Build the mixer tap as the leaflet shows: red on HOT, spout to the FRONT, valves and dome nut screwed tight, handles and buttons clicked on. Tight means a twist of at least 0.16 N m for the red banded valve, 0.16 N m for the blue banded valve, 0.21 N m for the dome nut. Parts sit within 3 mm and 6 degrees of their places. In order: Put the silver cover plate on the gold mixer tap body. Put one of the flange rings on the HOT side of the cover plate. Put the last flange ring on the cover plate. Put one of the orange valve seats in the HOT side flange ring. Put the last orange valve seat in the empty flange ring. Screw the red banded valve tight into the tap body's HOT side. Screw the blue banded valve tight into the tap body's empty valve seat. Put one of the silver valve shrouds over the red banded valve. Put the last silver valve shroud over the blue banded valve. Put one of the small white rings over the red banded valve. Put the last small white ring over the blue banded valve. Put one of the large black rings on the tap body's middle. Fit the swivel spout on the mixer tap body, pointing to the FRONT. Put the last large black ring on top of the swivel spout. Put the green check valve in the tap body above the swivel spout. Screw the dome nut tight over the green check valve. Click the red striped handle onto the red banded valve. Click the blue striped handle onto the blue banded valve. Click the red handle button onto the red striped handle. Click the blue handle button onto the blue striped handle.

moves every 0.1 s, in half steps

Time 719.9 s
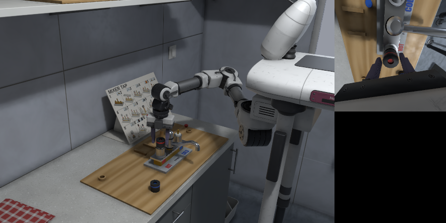C522 R501669565499600500597501477049e577608614

hold
R502478499
R502458492500498500504
R496468454502490499500e469486489
R491498410501480497500
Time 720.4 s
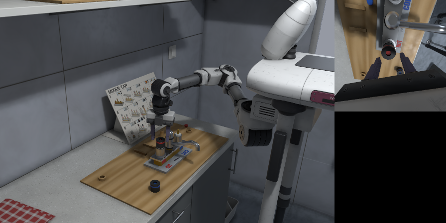C522 R501664560500600500598500481053e576606613

R489526385499474498500
R490540382500474500500
R492550386500474500500
R491556391498474501500
R492562405498478501500e414528463
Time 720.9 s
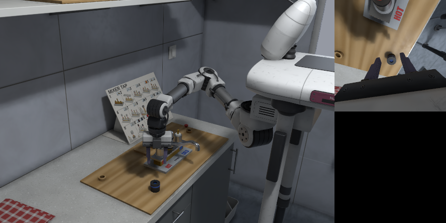C522 R498675530500600500600500504053e552607604

R494562422498482501500
R496552450500488500500
R497536473
R499520491
R499510498498500501500
